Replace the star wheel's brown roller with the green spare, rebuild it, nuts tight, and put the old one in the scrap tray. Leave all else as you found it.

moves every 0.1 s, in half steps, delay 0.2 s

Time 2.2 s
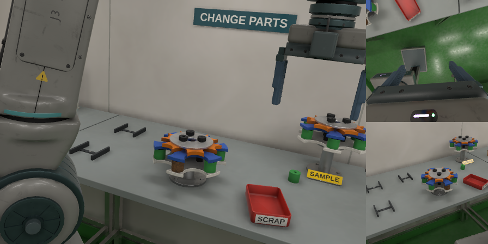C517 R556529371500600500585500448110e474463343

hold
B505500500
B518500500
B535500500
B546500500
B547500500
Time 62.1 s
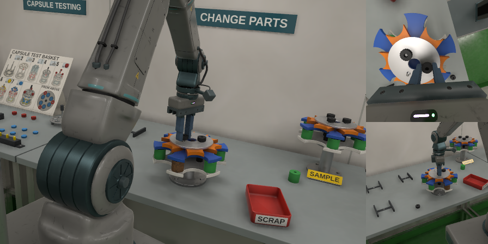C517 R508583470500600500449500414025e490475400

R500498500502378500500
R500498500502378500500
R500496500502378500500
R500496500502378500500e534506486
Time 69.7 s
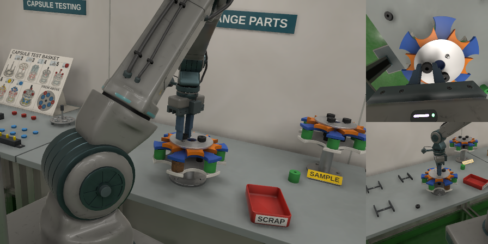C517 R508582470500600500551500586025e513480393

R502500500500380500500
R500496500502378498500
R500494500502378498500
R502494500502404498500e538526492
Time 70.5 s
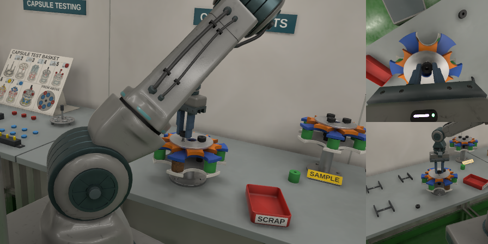C517 R508582470500600500429500570025e527489390

R502488500
R498474502500506500500
R478454510500534500500
R452444520500566500500
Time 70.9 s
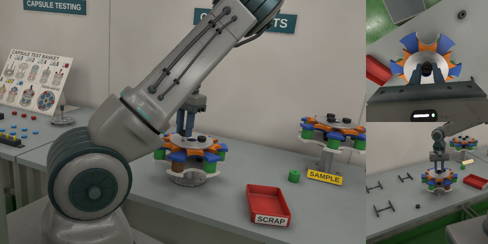C517 R508580470500600500429500571025e527489390

R418462537498592500500
R392494549498606502500
R384530555498612502500e430504578
R390556551500612502500e435516582
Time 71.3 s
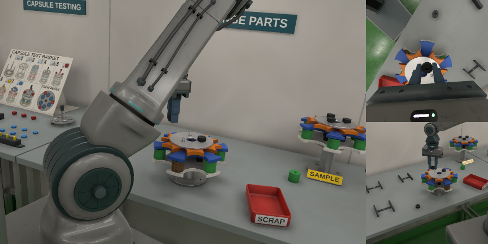C517 R493572477500600500484500599025e512482397

R402580545500614500500e437526582
R416598539500614500500
R434614530500614502500
R452622520500612502500
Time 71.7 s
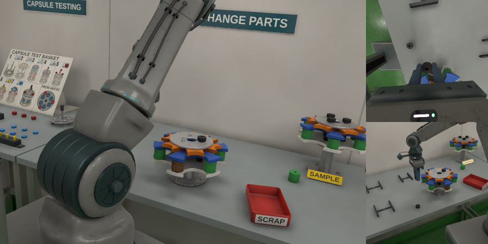C517 R472588487501600500562500579025e499487415

R472612510500598502500
R486594506500578500500
R496566502500546500500
R500542500
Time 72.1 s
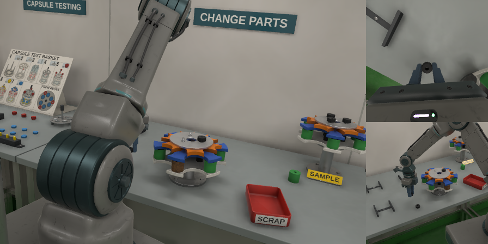C517 R464611490500600500598500520025e489496427

R502524498
R500516498
hold
R500504500
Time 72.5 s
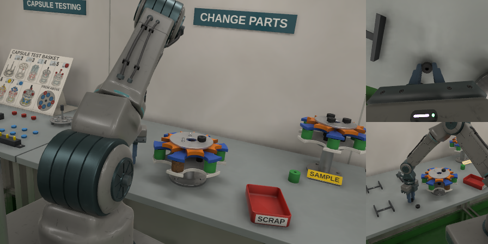C517 R465618490500600500599500512025e488499430

R500502500
hold
R500502500500500500517
hold
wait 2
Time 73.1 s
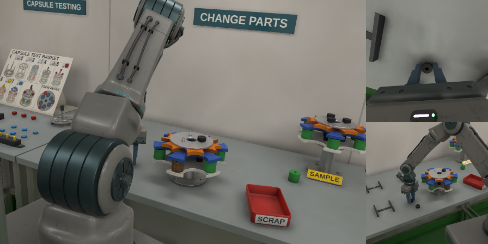C517 R464618491501600500599499512042e487500430

R500496500
R500482500
R502464500500506500500
R504442498500536500500
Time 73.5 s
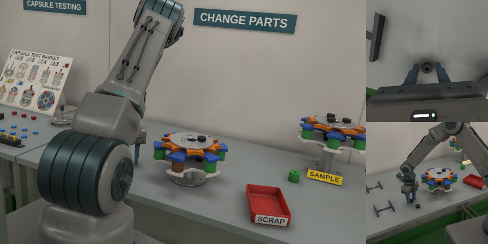C517 R464617491500600500599500513042e487499430

R508422496498572500500e488454464
R518408494498596500500e484446454
R530402490500606500500
R542404486500610500500
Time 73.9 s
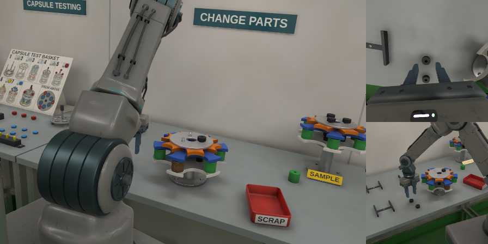C517 R466604490500600500597499477042e486493425

R554408482498612500500
R568418480498612500500
R576428476498612500500
R584438473500612500500
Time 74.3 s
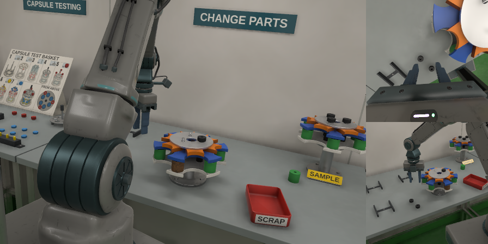C517 R477582486500600500541500409042e481479411

R590448471500610500500
R596460469500610500500
R600470469498612500500
R602484469498612500500
